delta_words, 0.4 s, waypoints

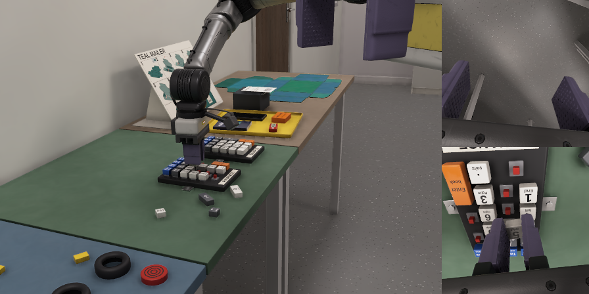R -76 383 1022, 0 100 0, -26 0 -97, 17. L 116 52 441, 0 100 0, -38 0 92, 94. Camera 1207, -1 33 94, 100 4 0

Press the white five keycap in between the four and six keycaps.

R right 9 down 3 away 7 cw 8 close 7 L down 1
